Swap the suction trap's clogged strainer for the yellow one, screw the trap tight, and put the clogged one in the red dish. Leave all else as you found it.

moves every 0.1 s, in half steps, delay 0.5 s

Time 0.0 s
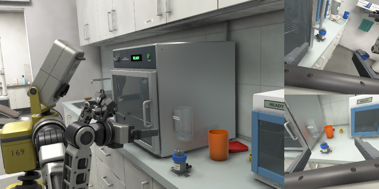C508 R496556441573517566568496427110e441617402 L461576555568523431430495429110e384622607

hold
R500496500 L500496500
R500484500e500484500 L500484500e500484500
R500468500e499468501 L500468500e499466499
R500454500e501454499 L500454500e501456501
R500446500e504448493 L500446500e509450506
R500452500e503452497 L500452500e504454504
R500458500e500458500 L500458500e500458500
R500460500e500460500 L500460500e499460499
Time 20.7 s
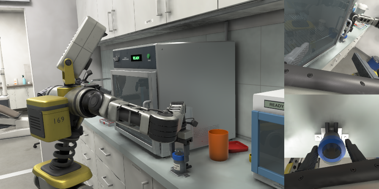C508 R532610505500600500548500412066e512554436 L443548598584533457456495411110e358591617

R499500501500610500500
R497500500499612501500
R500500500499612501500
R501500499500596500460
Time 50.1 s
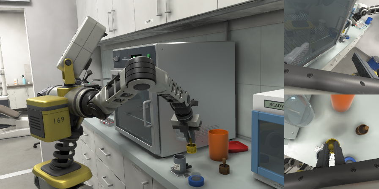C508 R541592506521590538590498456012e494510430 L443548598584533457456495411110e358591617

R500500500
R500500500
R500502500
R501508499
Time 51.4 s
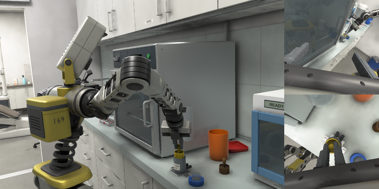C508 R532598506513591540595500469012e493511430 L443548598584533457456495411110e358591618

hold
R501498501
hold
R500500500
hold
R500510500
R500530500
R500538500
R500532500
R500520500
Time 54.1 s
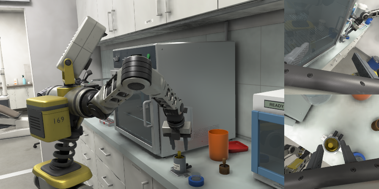C508 R534597503513592537594500467042e494511430 L443548598584533457456495411110e358591618

R505556452476512510500
R502544475483508506500
R500526492490506502500
R499510499
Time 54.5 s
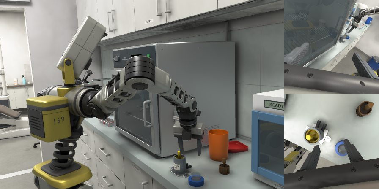C508 R543601488506598516591501458060e499512433 L443548598584533457456495411110e358591617

R500502500
hold
hold
R499516499500500503500
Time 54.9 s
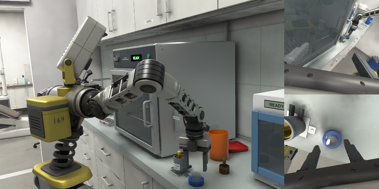C508 R544612480500600501587500450060e505516435 L443548598584533457456495411110e358591617

R499530499
R499530499
R500520500
R500508500
hold
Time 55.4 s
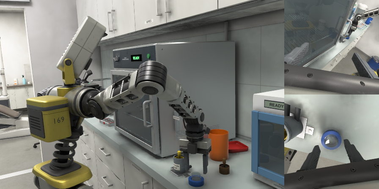C508 R544613479501600500586500450060e505517436 L443548598584533457456495411110e358591618

hold
R500500500500500500460
R500500500500500500460
R500500500500500500460
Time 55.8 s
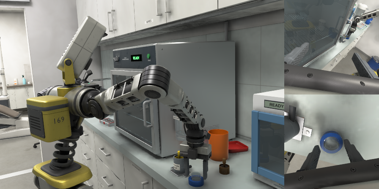C508 R544618479499600500586500450060e507519436 L443548598584533457456495411110e358591618

R500500500500500500490
R500492500500500500490
R500480500500500500490
R500472500
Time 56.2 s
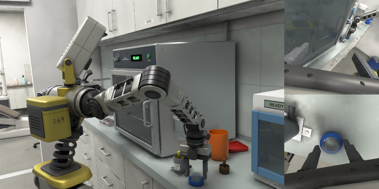C508 R544618479499600500586500450038e507519436 L443548598584533457456495411110e358591618

R500476500
R500486500
R500494500
hold
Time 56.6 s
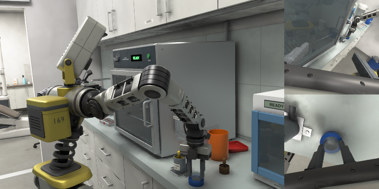C508 R544617479499600500586500450038e506518436 L443548598584533457456495411110e358591617

hold
hold
R496470513
R490438524500502500500
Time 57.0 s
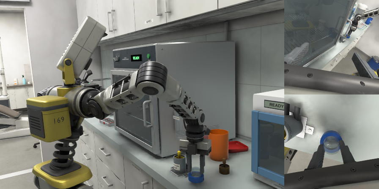C508 R544613479500600500586500450038e505516436 L443548598584533457456495411110e358591617

R485418538501502499500
R481414548
R474422558e496492501
R470438568e511506505
R466470570
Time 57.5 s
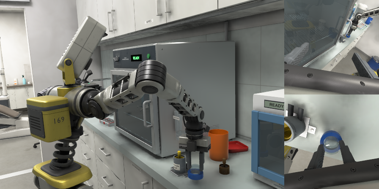C508 R543606482500600500586500449038e503513435 L443548598584533457456495411110e358591617

R464502566
R475528546
R488542524500498500500
R496540510
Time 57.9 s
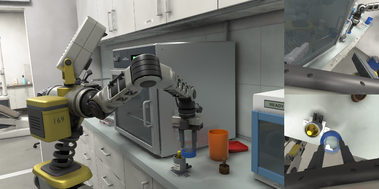C508 R538590494501600500586500449038e502511436 L443548598584533457456495411110e358591618

R497530503
R500516500
hold
hold
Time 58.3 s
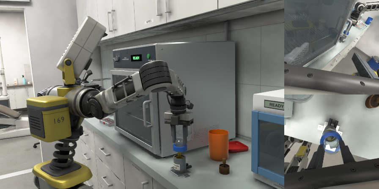C508 R532594504500600500586500449038e509517440 L443548598584533457456495411110e358591618

hold
R500508500
R499518499
R500522500
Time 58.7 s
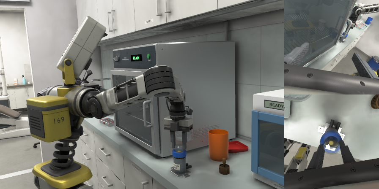C508 R532598505500600500586500450038e511519440 L443548598584533457456495411110e358591618

R499520501
R500512500
hold
hold
R500502500499502501531
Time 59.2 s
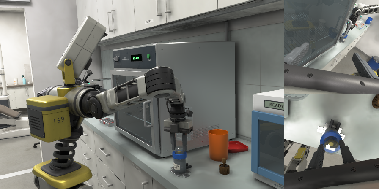C508 R532601505500600500586500450038e512521440 L443548598584533457456495411110e358591618

hold
R500500500500500500500
hold
R500508500
